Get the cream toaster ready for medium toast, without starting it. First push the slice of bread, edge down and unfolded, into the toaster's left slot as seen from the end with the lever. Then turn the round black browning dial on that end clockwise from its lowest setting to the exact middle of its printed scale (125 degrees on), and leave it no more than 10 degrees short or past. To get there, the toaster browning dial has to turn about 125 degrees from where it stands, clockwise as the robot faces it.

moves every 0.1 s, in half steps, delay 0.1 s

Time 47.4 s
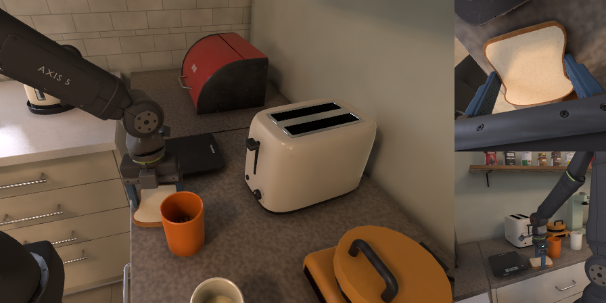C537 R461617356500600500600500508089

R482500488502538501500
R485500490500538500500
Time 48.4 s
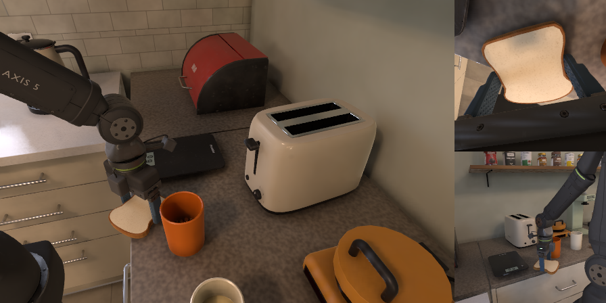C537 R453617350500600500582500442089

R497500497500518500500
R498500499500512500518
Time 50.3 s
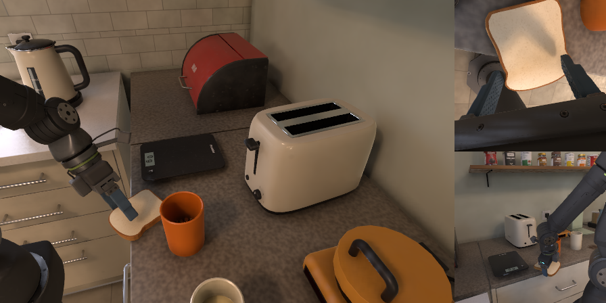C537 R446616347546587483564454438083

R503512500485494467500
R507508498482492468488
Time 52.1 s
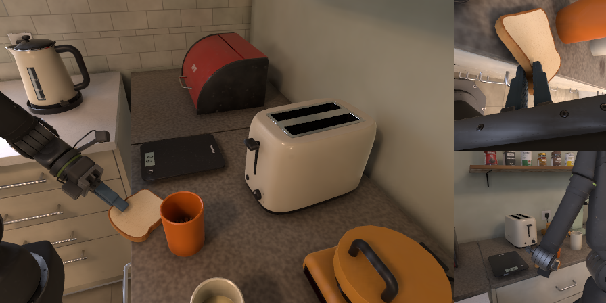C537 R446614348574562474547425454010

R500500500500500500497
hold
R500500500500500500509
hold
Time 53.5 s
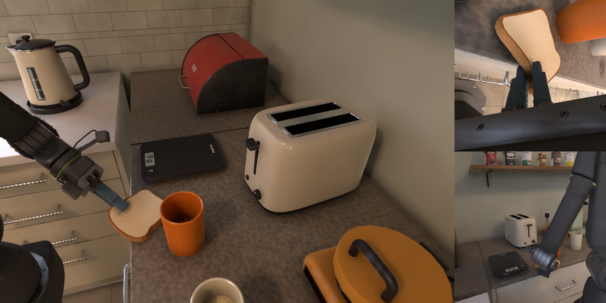C537 R446614348574562474547425454009

hold
hold
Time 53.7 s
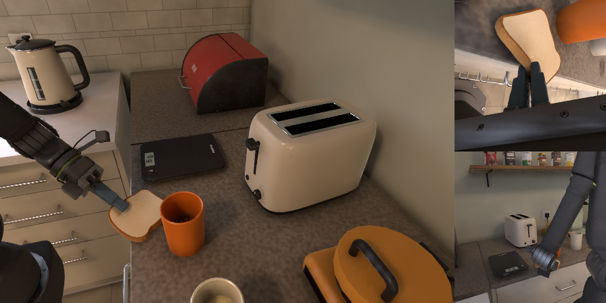C537 R446614348574562474547425454005

hold
hold
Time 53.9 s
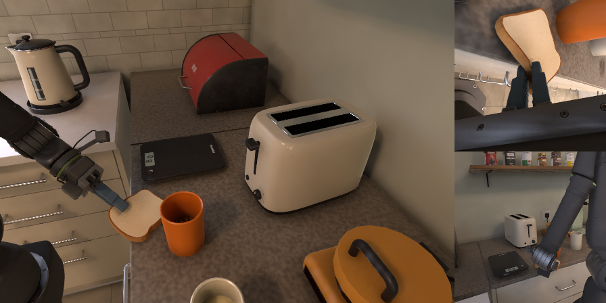C537 R446614348574562474547425454008

hold
R500492500502500501500
R501484498502500504500
R506474499503502505500
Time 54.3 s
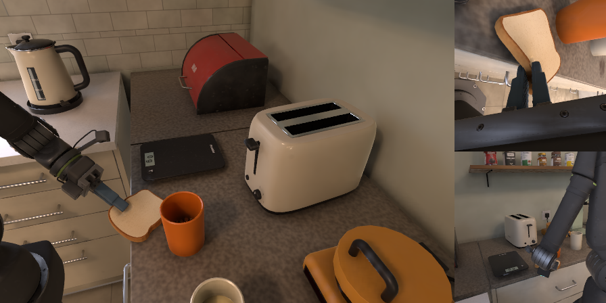C537 R446613348574562474547425454008

R510464503505504509500
R516452508509504515500
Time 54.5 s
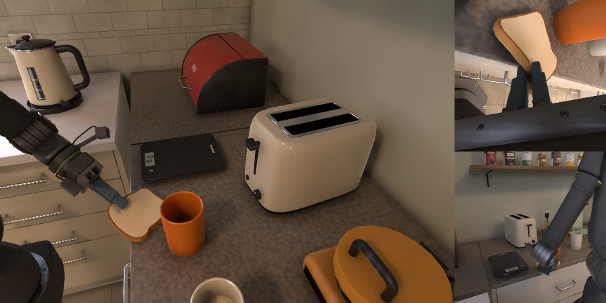C537 R446611348572564474549426453008

R526446516510504519500
R535442526514506524500
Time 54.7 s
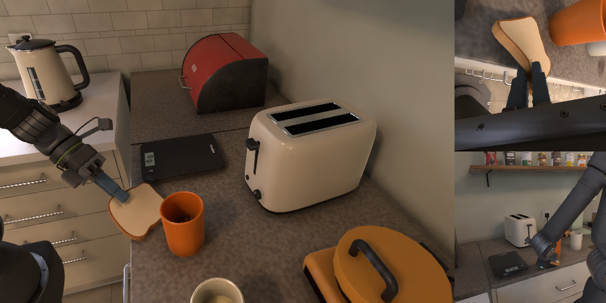C537 R448606349568569475552431450008

R543440535516506528500
R547440541516506528500
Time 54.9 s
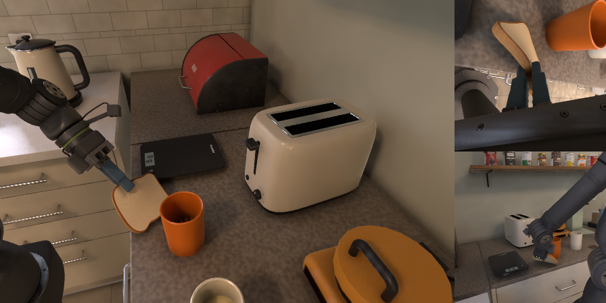C537 R451600352561576478557438445008

R551436542516506528500
R553430536515506523500
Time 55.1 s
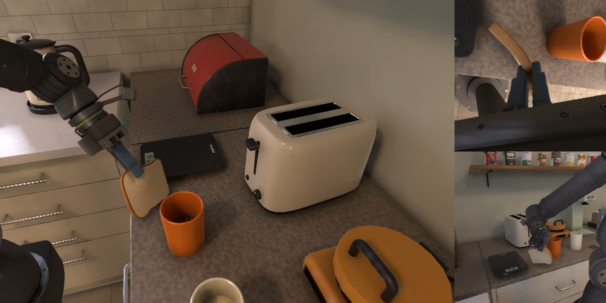C537 R456593356552583481561448440008

R556422530516508515500
R558414521515508507500
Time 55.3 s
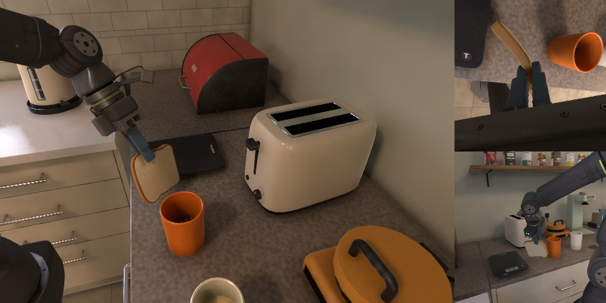C537 R462586360543589485564458436008

R559410517514508501500
R560406512514508499500
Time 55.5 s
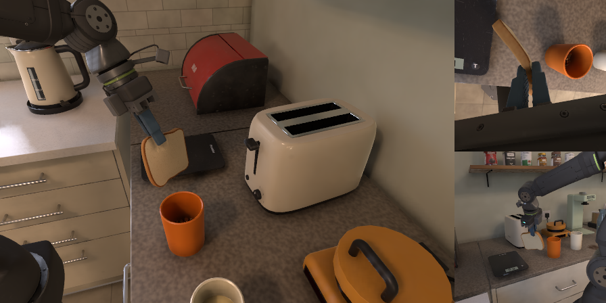C537 R468576363540591489564464432008

R560406512513510497500
R560406512513510497500
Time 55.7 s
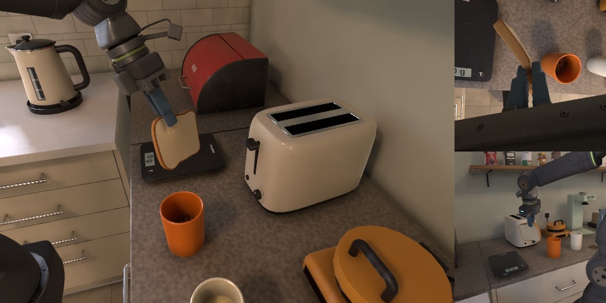C537 R475566364539592493561468428008

R561408514513508497500
R568418514515510497500
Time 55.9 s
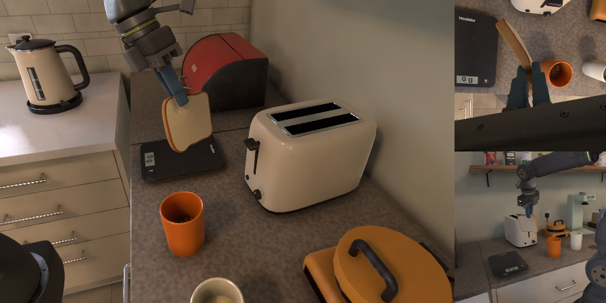C537 R481556365540592496558471424008

R575432515515512497500
R587454517518512497500
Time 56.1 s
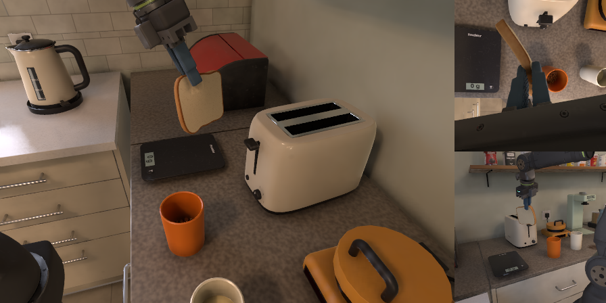C537 R488547367541591500556475421008

R594474520521514496500
R603492522524516496500
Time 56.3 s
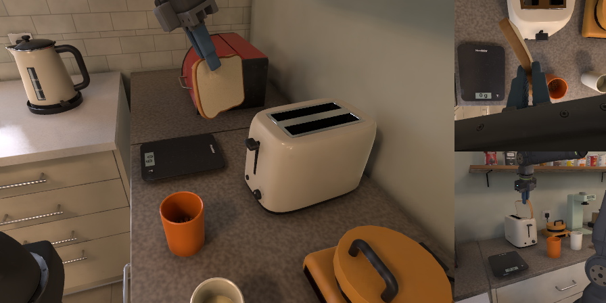C537 R498541369541591504552480417008

R610502523525516495500
R600506520522514495500
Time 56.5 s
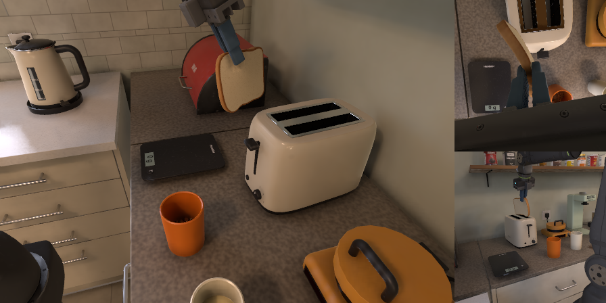C537 R509540371543590509546487412008

R586506518518512497500
R560504512514510496500
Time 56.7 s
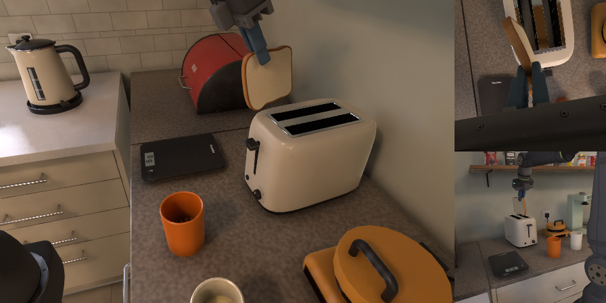C537 R520541373544588514541494409008

R541502507510506498500
R517498504
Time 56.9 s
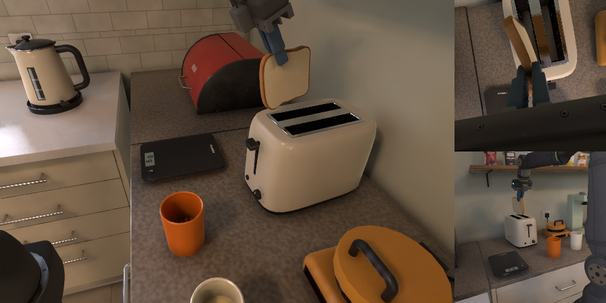C537 R527541374546587517538498407008

R507500503501500498500
R499500502
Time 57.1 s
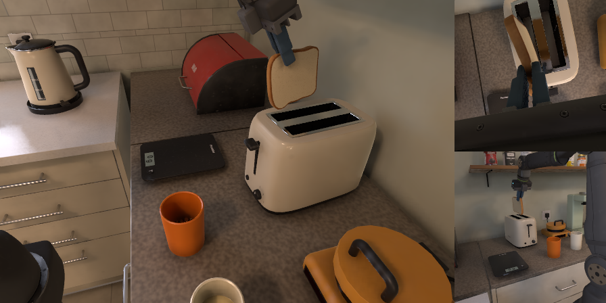C537 R529541375546587518537500407008

hold
hold
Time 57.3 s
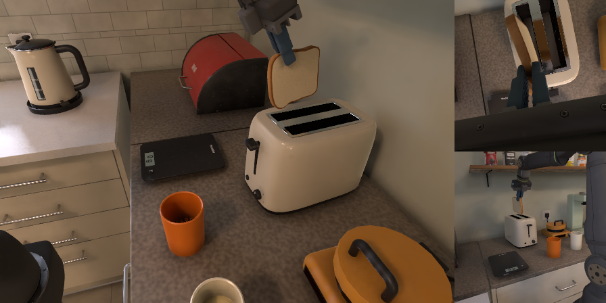C537 R529541375547587518537500407008

hold
hold
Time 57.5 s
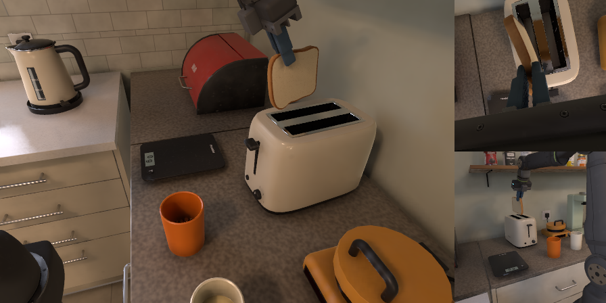C537 R529541375547586518537500407008

hold
hold
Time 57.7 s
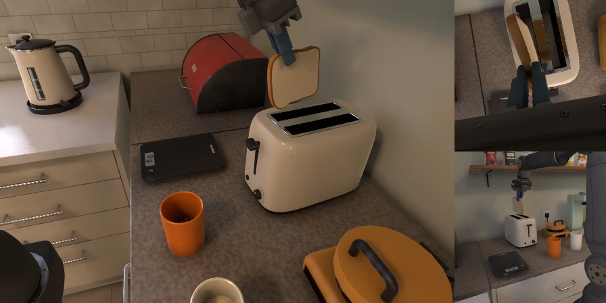C537 R529541375547586518537500407008

hold
hold
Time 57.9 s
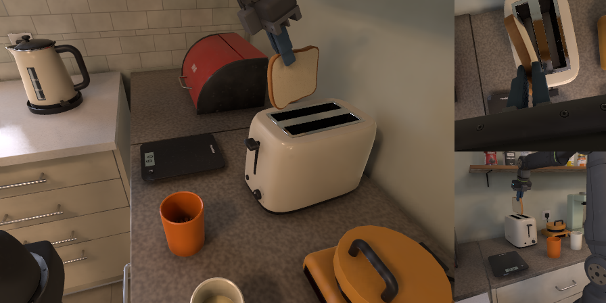C537 R529541375547586518537500407008

hold
hold
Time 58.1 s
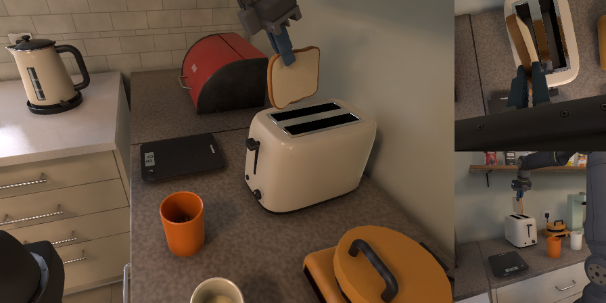C537 R529541375547586518537500407008

hold
hold
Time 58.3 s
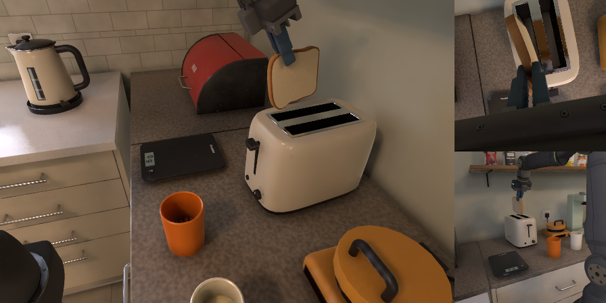C537 R529541375547586518537500407008

R507502503
R519508508
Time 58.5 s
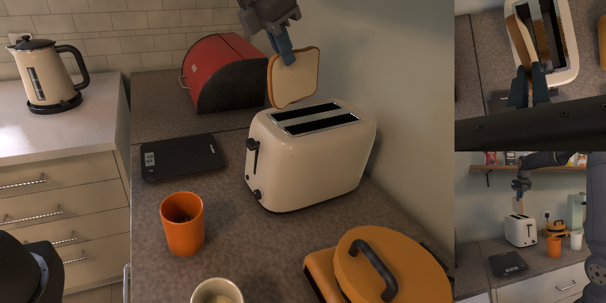C537 R529541375547586518537500407008

R534516515
R545520518
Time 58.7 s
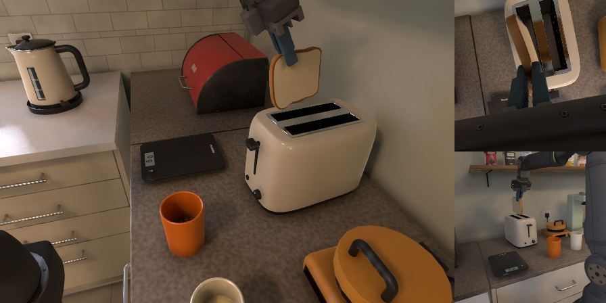C537 R531542376547586518537500407008

R545528518
R534534515
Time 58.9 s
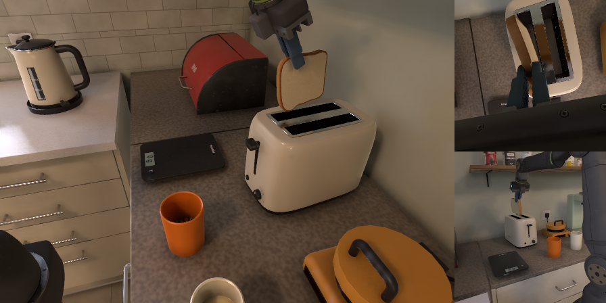C537 R536544378547587518537500407008

R521544509
R509548505
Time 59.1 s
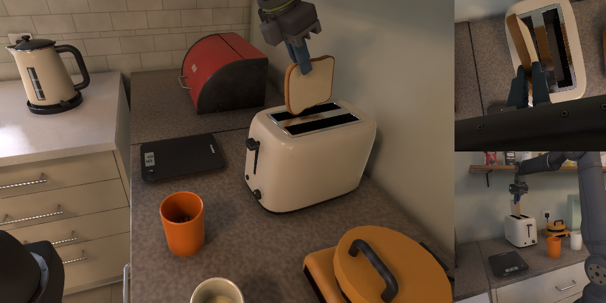C537 R540548379546587518537500407008

R502554501
R500556500
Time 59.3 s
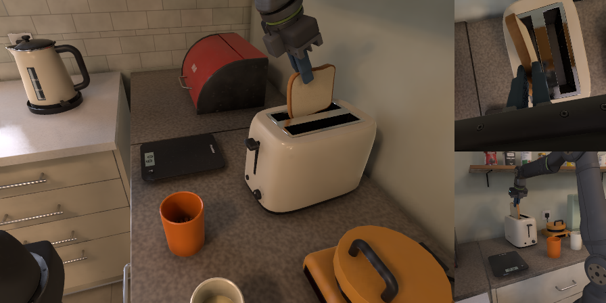C537 R541553380547587518537500407008

R498556499
R498550499
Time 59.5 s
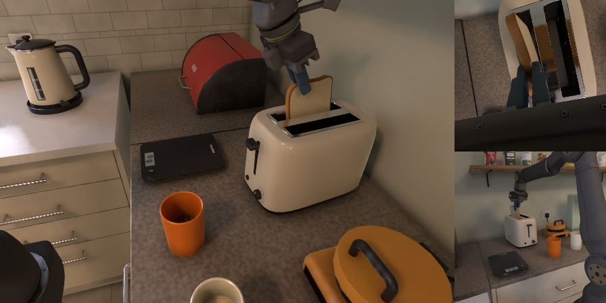C537 R541559380547586518537500407008

R500538500
R500524500500500500522
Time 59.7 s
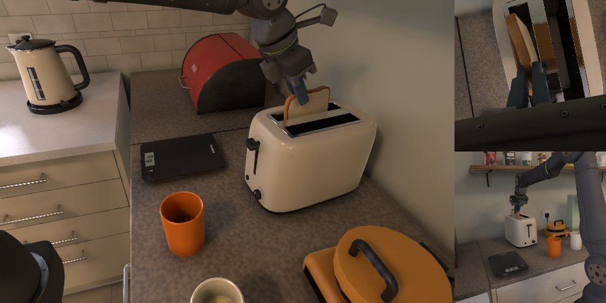C537 R541565380547586518537500407008

R500510500
hold
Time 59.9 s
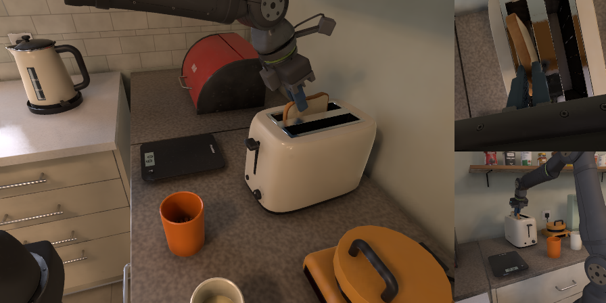C537 R541567380547586518537500407008

R500500500
hold
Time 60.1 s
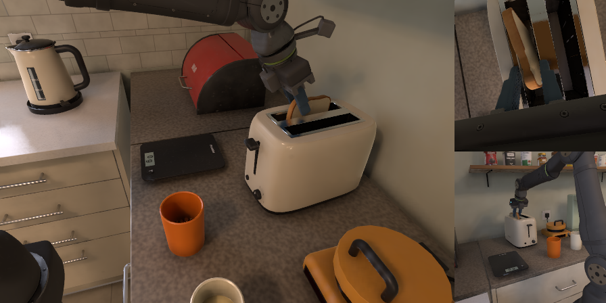C537 R541568380547586518537500407030

hold
hold
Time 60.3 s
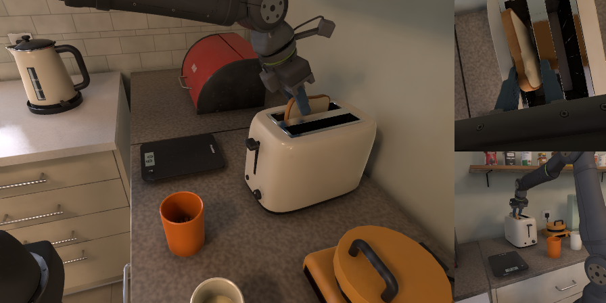C537 R541568380547586518537500407030

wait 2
R493494497
R482486493501500498500
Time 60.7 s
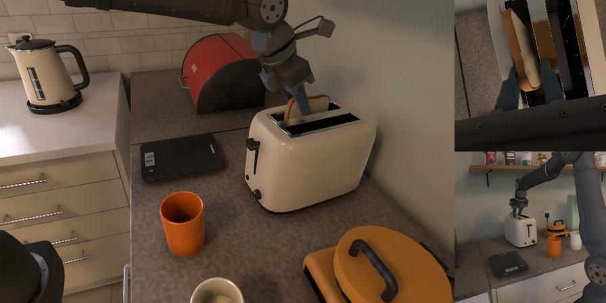C537 R541568380547586518537500407030

R470478486503500497500
R458476479501500496507
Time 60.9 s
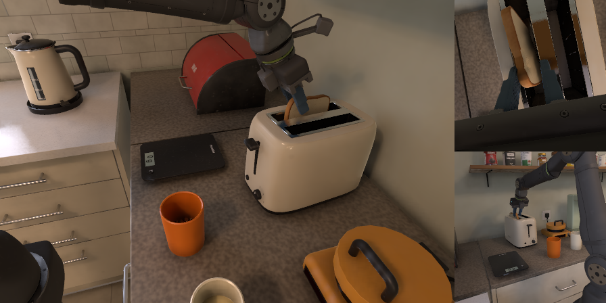C537 R539566379547586519537500407030

R438478468502500494500
R426486461502500494515
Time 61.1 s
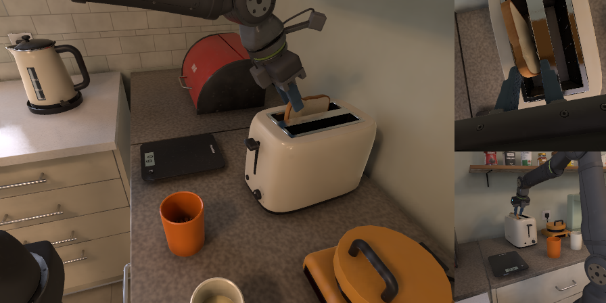C537 R535564377549585519537500407030

R417498450502500494500
R420510450501500493519
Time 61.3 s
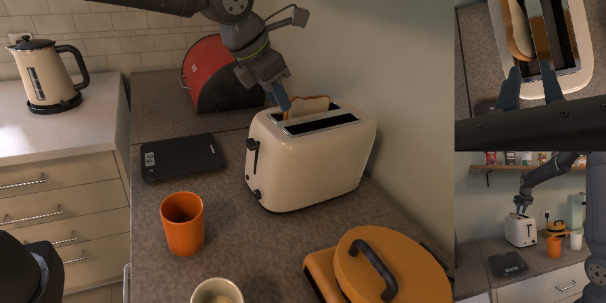C537 R527562373551584520537500407030

R424516451495498491500
R437524457489498491500
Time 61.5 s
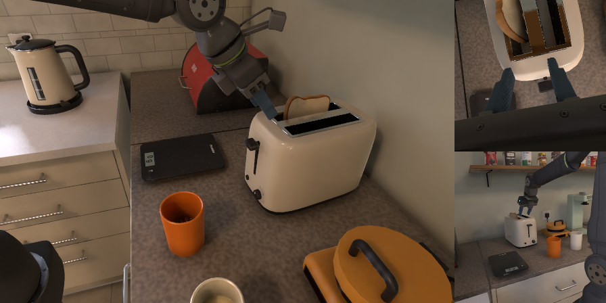C537 R518563367553582521537499407049

R452530464479500491500
R464536471472502487500
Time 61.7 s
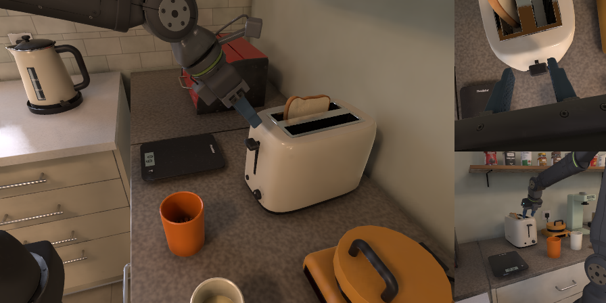C537 R511565362556581518538495408049

R473540476467502486500
R478540477466500488503
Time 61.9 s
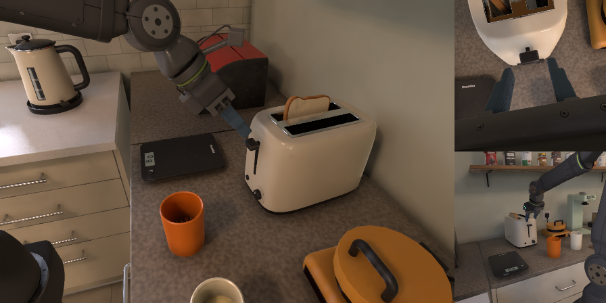C537 R507569359560580509537483408049

R484544479465500489500
R490546484466502488500
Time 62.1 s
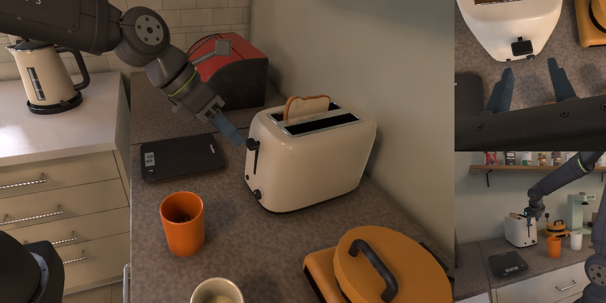C537 R504574357563577499536470411049

R499552489463502488500
R503552493465502489500
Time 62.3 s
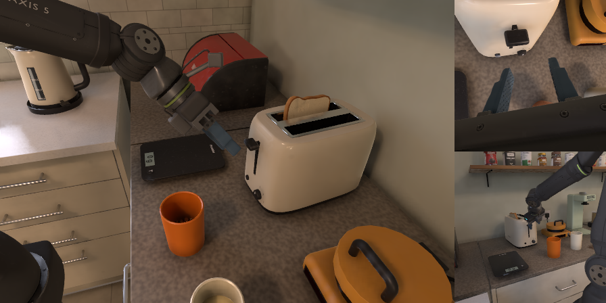C537 R503579355567574489533458416052

R508554496465504489500
R510556498465504489503
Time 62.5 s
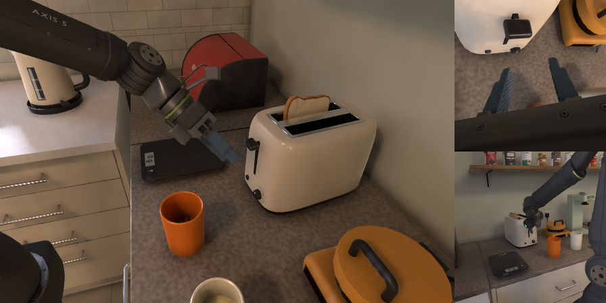C537 R503584354569569480531446422052

R511558499464504491500
R508554499466504491500
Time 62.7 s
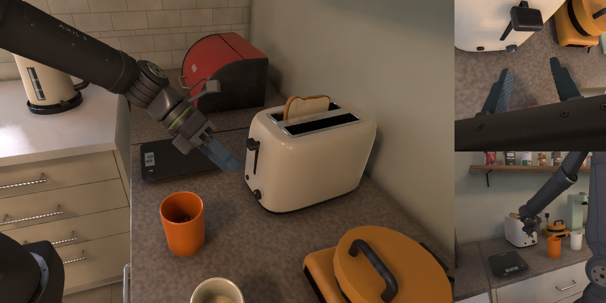C537 R504591354572563470528435430055

R507550501468504492500
R507544498471504492500
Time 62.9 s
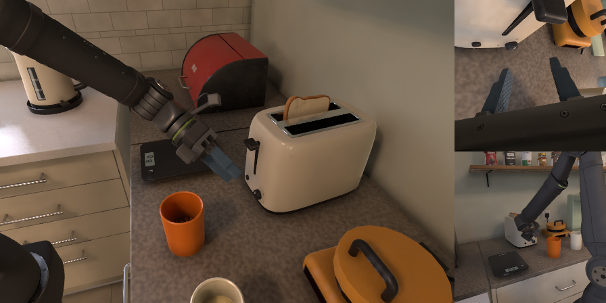C537 R505597354573556461524425438055

R506534499479502494500
R503522500487502497500
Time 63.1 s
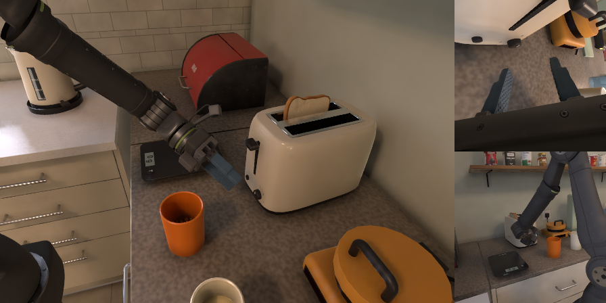C537 R506601353574549454521418447055

R500508500493500499500
R502504501
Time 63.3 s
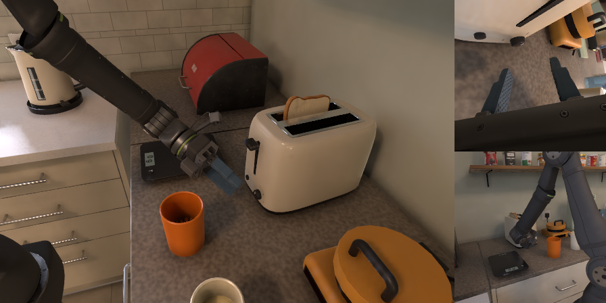C537 R506604353574545451519415451055

R500500500500500500500
hold
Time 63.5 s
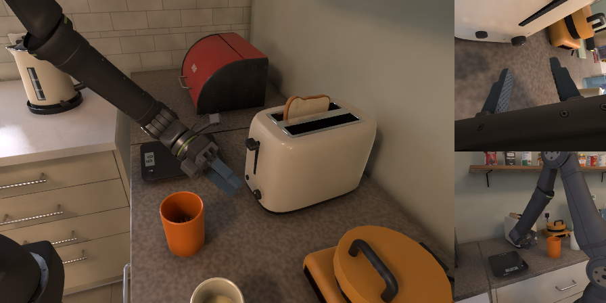C537 R507604354575545451520414452055

R500500500500500500496
R507504501496500499500
